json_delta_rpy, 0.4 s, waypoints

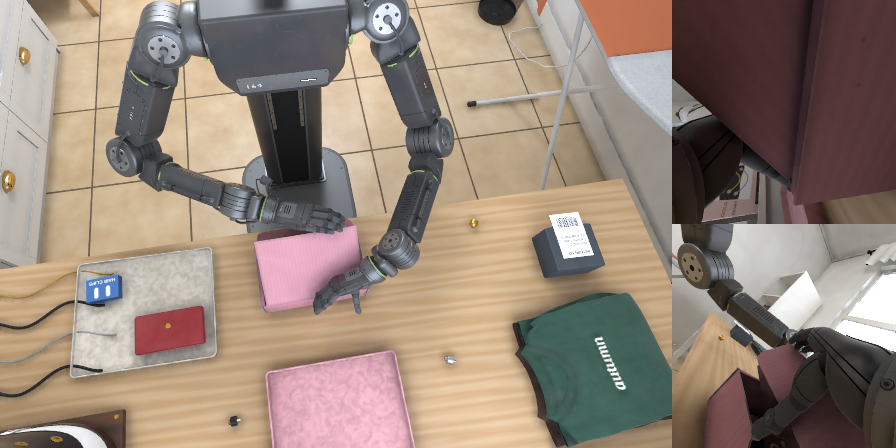R 397 46 132, 29 65 -71, 25 66 71, 81, tips 13 -21 97, 18 100 98, 3 101 99, -11 101 95, -23 97 79. L 578 49 63, 65 -29 -70, 23 95 -19, 81, tips 13 9 103, 17 -86 105, 3 -90 105, -10 -90 102, -24 -88 86. Base. Camera 745 -7 1035, -36 8 -93, 16 99 2

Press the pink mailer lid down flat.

{"right": {"position": {"x": 21.7, "y": -4.5, "z": -7.0}, "rotation": {"roll": -3.9, "pitch": 5.0, "yaw": -12.3}, "thumb": {"thumb_x": -1.9, "thumb_y": -0.5, "thumb_z": -0.3}, "middle": {"middle_x": 0.1, "middle_y": 0.4, "middle_z": -0.3}, "ring": {"ring_x": 0.1, "ring_y": 0.4, "ring_z": -0.2}, "little": {"little_x": -0.3, "little_y": 0.9, "little_z": -1.0}}, "left": {"position": {"x": -0.9, "y": -0.1, "z": -1.0}, "rotation": {"roll": -0.1, "pitch": -0.3, "yaw": -0.1}, "thumb": {"thumb_x": 0.2, "thumb_y": 0.1, "thumb_z": 0.7}, "index": {"index_x": 1.2, "index_y": -2.4, "index_z": -1.1}, "middle": {"middle_x": 0.0, "middle_y": 0.6, "middle_z": -0.1}, "ring": {"ring_x": 0.0, "ring_y": -0.2, "ring_z": 0.0}, "little": {"little_x": 0.0, "little_y": 0.5, "little_z": 0.1}}, "base": {"forward": -0.1, "left": 0.1, "turn_left": 0.0}}
